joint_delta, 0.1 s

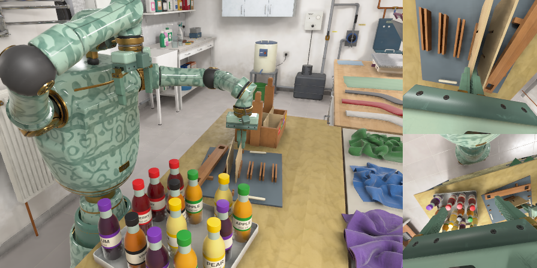R joints 135 31 -78 112 -97 131 -138, 333 -102 1207, 0 0 -100, 0 100 0, 110. L joints 94 37 -81 89 124 -117 12, 548 202 950, 0 0 -100, -98 -19 0, 3. Torso joints 280. Base. Camera 826 -724 1440, -39 82 -42, 91 42 -2

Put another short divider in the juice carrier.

R500500500501500500500500 L535502495497541475517497
